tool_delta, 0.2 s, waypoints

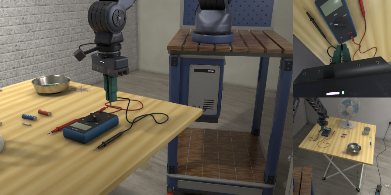R -104 297 834, 0 100 0, -69 0 73, 7. Camera 387, 0 34 94, 100 1 0

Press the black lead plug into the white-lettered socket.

R502505512500500474493
